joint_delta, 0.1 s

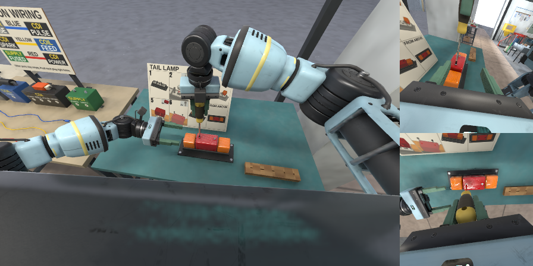R joints 95 6 -80 81 86 -99 70, 447 29 251, 1 1 -100, 9 -100 0, 32. L joints 62 52 -82 92 -18 47 -108, 420 113 148, 0 -99 -16, -100 0 -1, 70. Torso joints 519. Base. Head 4 52. Camera 83 5 596, 62 4 -79, 6 -100 0

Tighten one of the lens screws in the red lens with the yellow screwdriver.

R497498500495500498793492 L499500500499500500500500
